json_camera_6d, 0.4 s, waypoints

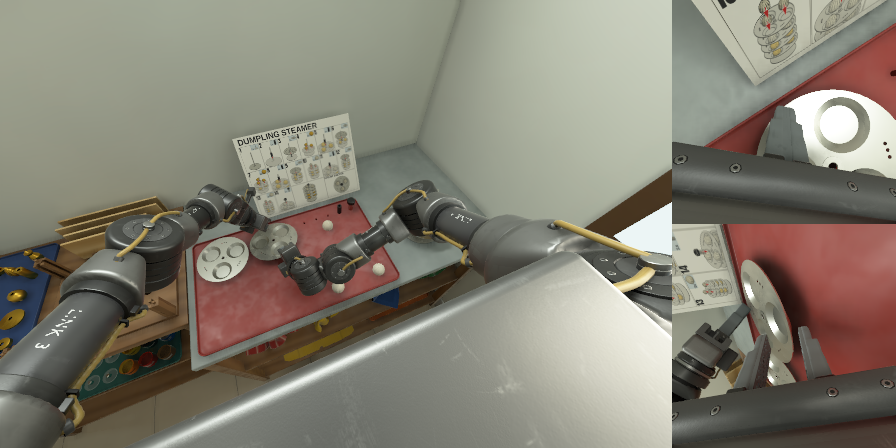R -162 101 774, -46 -13 88, 38 87 32, 33. L -264 6 884, 16 23 96, 92 32 -23, 0. Base. Head -22 54. Camera 747, 0 -58 -81
{"right": {"position": [-0.162, 0.101, 0.774], "rotation": [0.802, -0.484, 0.350, 0.381, 0.866, 0.323], "gripper": 0.033}, "left": {"position": [-0.264, 0.006, 0.884], "rotation": [0.357, -0.920, 0.159, 0.920, 0.317, -0.229], "gripper": 0.000}, "base": [0.000, 0.000, 0.000], "head": [-0.382, 0.948]}

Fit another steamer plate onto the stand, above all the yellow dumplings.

{"right": {"position": [-0.177, 0.097, 0.804], "rotation": [0.802, -0.484, 0.350, 0.381, 0.866, 0.323], "gripper": 0.033}, "left": {"position": [-0.263, 0.008, 0.886], "rotation": [0.358, -0.920, 0.163, 0.920, 0.317, -0.231], "gripper": 0.000}, "base": [0.000, 0.000, 0.000], "head": [-0.383, 0.948]}
